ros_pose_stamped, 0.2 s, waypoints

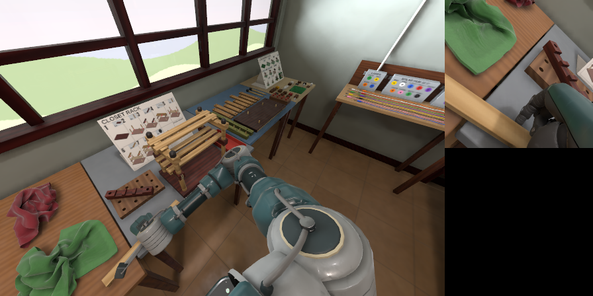R 441 36 20, 6 2 -100, 96 26 6, 22, tips 15 22 124, 15 73 125, 7 44 70, -10 41 61, -21 39 55. Base. Camera 114 -58 671, 53 -48 -70, -67 -74 0
pose: {position: {x: 0.4409, y: 0.0357, z: 0.0203}, orientation: {x: 0.608, y: 0.793, z: 0.024, w: 0.019}}
gripper: {position: 0.0215}
thumb: {thumb_x: 0.0150, thumb_y: 0.0219, thumb_z: 0.1242}
index: {index_x: 0.0151, index_y: 0.0726, index_z: 0.1252}
middle: {middle_x: 0.0065, middle_y: 0.0441, middle_z: 0.0702}
ring: {ring_x: -0.0099, ring_y: 0.0410, ring_z: 0.0607}
little: {little_x: -0.0213, little_y: 0.0390, little_z: 0.0555}
base: {forward: 0.0000, left: 0.0000, turn_left: 0.000}

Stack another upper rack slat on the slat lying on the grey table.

pose: {position: {x: 0.4417, y: 0.0363, z: 0.0225}, orientation: {x: 0.608, y: 0.793, z: 0.024, w: 0.019}}
gripper: {position: 0.0219}
thumb: {thumb_x: 0.0152, thumb_y: 0.0214, thumb_z: 0.1242}
index: {index_x: 0.0151, index_y: 0.0727, index_z: 0.1252}
middle: {middle_x: 0.0065, middle_y: 0.0437, middle_z: 0.0735}
ring: {ring_x: -0.0099, ring_y: 0.0410, ring_z: 0.0647}
little: {little_x: -0.0213, little_y: 0.0400, little_z: 0.0582}
base: {forward: 0.0000, left: 0.0001, turn_left: 0.000}
